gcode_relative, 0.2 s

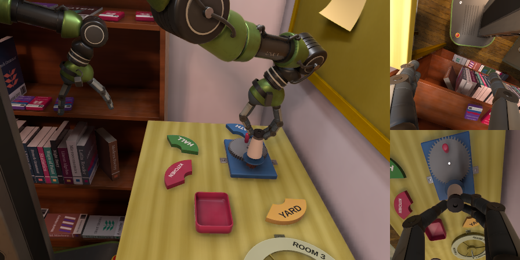R 566 -46 935, 1 0 -100, 93 -36 1, 22, tips 0 -21 144, 12 18 145, -12 18 146. L 106 221 913, 10 0 -100, -100 0 -10, 126, tips 0 75 145, 12 -74 147, -12 -74 147. Camera 174 -642 1339, 28 81 -51, 96 -28 7

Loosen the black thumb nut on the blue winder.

T1 G91 G1 X0.3 Y-0.3 Z-0.3 A-0.2 B0.1 C23.4 S6.7
T1 M100 (thumb) 0.0 2.2 -0.8
T1 M100 (index) 0.0 -1.5 -0.6
T1 M100 (middle) 0.0 -1.5 -1.2
T2 G91 G1 X0.2 Y-0.3 Z0.0
